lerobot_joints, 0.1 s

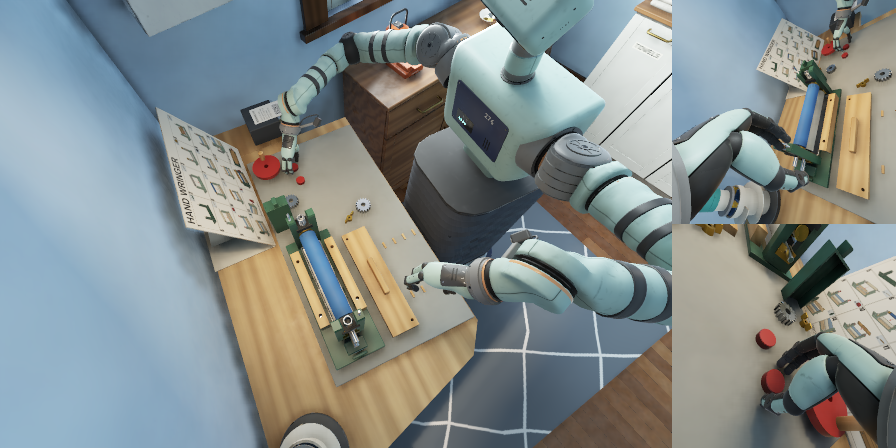R joints 42 65 -36 95 98 -62 -1, 539 -284 27, 0 -1 -100, 70 71 0, 38, tips 12 14 105, 18 64 105, 3 65 105. L joints 108 105 -80 113 139 -73 12, 451 311 316, 0 0 -100, -76 65 0, 41, tips 13 -12 105, 18 -66 106, 3 -65 105. Torso joints 215. Base. Camera 642 394 875, -14 -43 -89, -91 42 -6
{"right_j1.pos": 41.8, "right_j2.pos": 65.2, "right_j3.pos": -35.6, "right_j4.pos": 95.3, "right_j5.pos": 98.0, "right_j6.pos": -62.4, "right_j7.pos": -1.1, "right_grip.pos": 47, "right_thumb_x.pos": 12.3, "right_thumb_y.pos": 13.9, "right_thumb_z.pos": 104.6, "right_index_x.pos": 18.2, "right_index_y.pos": 64.5, "right_index_z.pos": 105.5, "right_middle_x.pos": 3.4, "right_middle_y.pos": 64.6, "right_middle_z.pos": 105.5, "left_j1.pos": 108.3, "left_j2.pos": 105.1, "left_j3.pos": -79.6, "left_j4.pos": 113.3, "left_j5.pos": 138.8, "left_j6.pos": -73.4, "left_j7.pos": 12.1, "left_grip.pos": 50, "left_thumb_x.pos": 12.7, "left_thumb_y.pos": -12.4, "left_thumb_z.pos": 104.8, "left_index_x.pos": 17.7, "left_index_y.pos": -65.8, "left_index_z.pos": 105.7, "left_middle_x.pos": 3.2, "left_middle_y.pos": -65.4, "left_middle_z.pos": 105.4, "t1.pos": 215.5, "forward.pos": 0.0, "left.pos": 0.0, "turn_left.pos": 0.0}

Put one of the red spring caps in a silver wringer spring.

{"right_j1.pos": 41.5, "right_j2.pos": 64.9, "right_j3.pos": -35.6, "right_j4.pos": 95.0, "right_j5.pos": 97.6, "right_j6.pos": -62.0, "right_j7.pos": -1.5, "right_grip.pos": 47, "right_thumb_x.pos": 12.4, "right_thumb_y.pos": 13.7, "right_thumb_z.pos": 104.6, "right_index_x.pos": 18.2, "right_index_y.pos": 64.5, "right_index_z.pos": 105.4, "right_middle_x.pos": 3.4, "right_middle_y.pos": 64.6, "right_middle_z.pos": 105.4, "left_j1.pos": 108.3, "left_j2.pos": 105.1, "left_j3.pos": -79.6, "left_j4.pos": 113.3, "left_j5.pos": 138.8, "left_j6.pos": -73.5, "left_j7.pos": 12.1, "left_grip.pos": 51, "left_thumb_x.pos": 13.1, "left_thumb_y.pos": -12.2, "left_thumb_z.pos": 104.8, "left_index_x.pos": 17.7, "left_index_y.pos": -66.5, "left_index_z.pos": 105.7, "left_middle_x.pos": 3.2, "left_middle_y.pos": -65.3, "left_middle_z.pos": 105.4, "t1.pos": 215.5, "forward.pos": 0.0, "left.pos": -0.2, "turn_left.pos": 0.0}
